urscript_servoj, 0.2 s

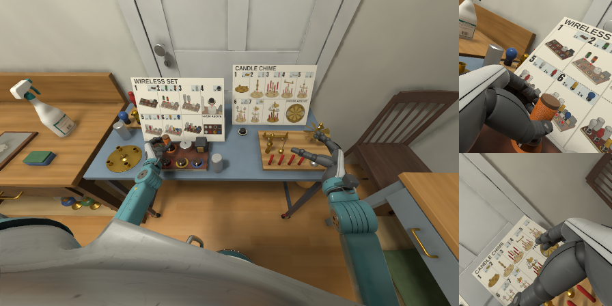R joints -2 15 -16 125 -4 -28 107, 492 -120 261, 61 79 -6, 79 -61 -6, 96, tips 15 -12 123, 21 106 124, 4 106 125. L joints -6 12 11 92 -56 -17 146, 498 434 79, 92 -17 -34, -21 -97 -10, 23, tips 16 -28 124, 20 -67 125, 4 -65 125. Torso joints 358. Base. Camera 123 21 625, 58 17 -80, 28 -96 0
servoj([-0.0415, 0.2659, -0.2821, 2.1750, -0.0723, -0.4890, 1.8651]) # right
rq_move(0) # right
set_thumb([0.015, -0.012, 0.123]) # right
set_index([0.021, 0.106, 0.124]) # right
set_middle([0.004, 0.106, 0.125]) # right
servoj([-0.1021, 0.2097, 0.1993, 1.5992, -0.9724, -0.3011, 2.5396]) # left
rq_move(194) # left
set_thumb([0.016, -0.028, 0.124]) # left
set_index([0.020, -0.067, 0.125]) # left
set_middle([0.004, -0.065, 0.125]) # left
set_torso([0.358])
set_base([0.000, 0.000, 0.0000])

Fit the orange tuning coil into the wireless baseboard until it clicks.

servoj([-0.0430, 0.2670, -0.2811, 2.1736, -0.0715, -0.4862, 1.8658]) # right
servoj([-0.0949, 0.1917, 0.2123, 1.5972, -0.9959, -0.2946, 2.5449]) # left
rq_move(235) # left
set_thumb([0.018, -0.045, 0.119]) # left
set_index([0.020, -0.056, 0.122]) # left
set_middle([0.004, -0.059, 0.123]) # left
